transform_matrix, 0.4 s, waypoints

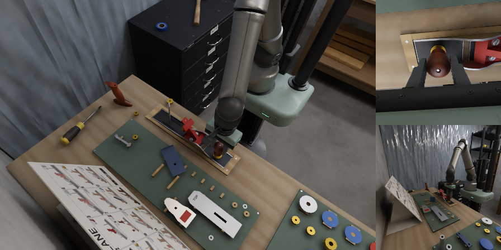R 427 67 887, 0 0 -100, 0 -100 0, 39. Base. Camera 846 237 1639, -46 -34 -82, -62 78 3
matrix: 1.000 -0.004 0.003 0.427 -0.004 -1.000 -0.003 0.067 0.003 0.003 -1.000 0.887; gripper: 0.039
base: 0.000 0.000 0.000

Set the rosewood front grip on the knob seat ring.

matrix: 1.000 -0.003 0.005 0.427 -0.003 -1.000 -0.003 0.067 0.005 0.003 -1.000 0.871; gripper: 0.029
